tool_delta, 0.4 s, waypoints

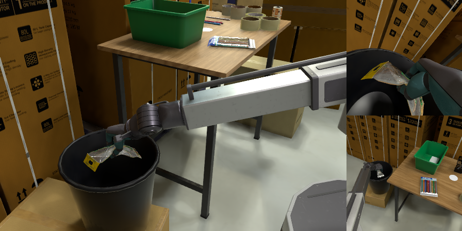R -197 609 802, -24 97 1, -65 -17 74, 0, tips 21 41 121, 21 55 121, 5 52 121, -12 54 118, -28 58 108. Camera 1123, 0 50 86, 100 -1 0

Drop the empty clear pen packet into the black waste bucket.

R498498510500500499500t501504499i500496498m500500500r500501500l500500500
